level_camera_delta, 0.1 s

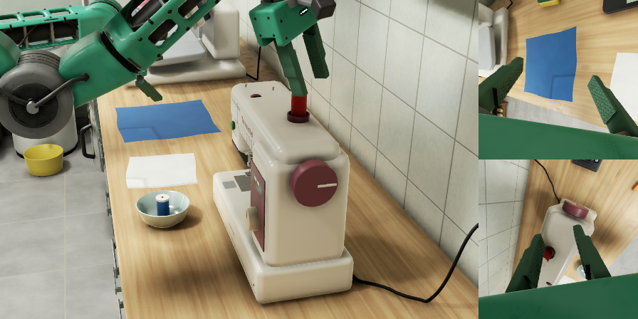R 104 312 913, 31 95 5, -63 24 -73, 45. L -202 498 1526, 36 71 61, 4 64 -77, 104. Camera 689, 0 43 90, 100 0 0

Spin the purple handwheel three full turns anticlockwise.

R505512488508514511500 L500500500
